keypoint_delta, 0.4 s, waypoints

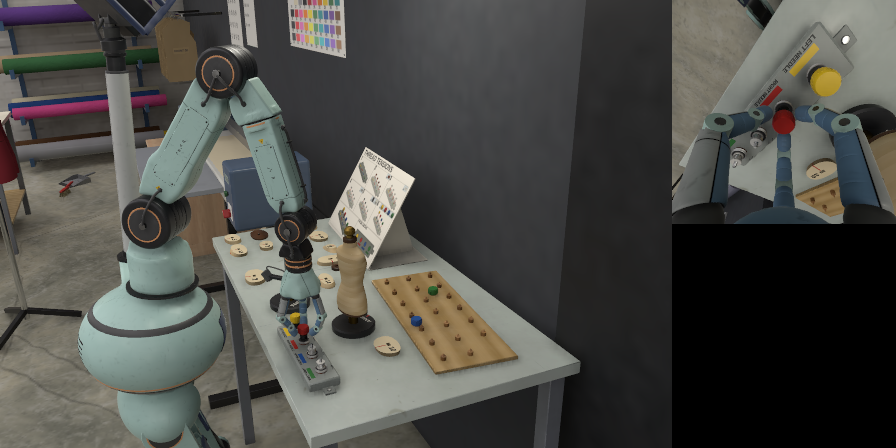R -108 720 1244, 0 100 0, 86 0 52, 31, tips 0 -23 146, 20 12 146, -20 12 147. Base. Camera 782, -2 35 94, 100 5 0

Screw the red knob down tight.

R500501500531499472468499528t500500500i501500501m500500500 B500500500
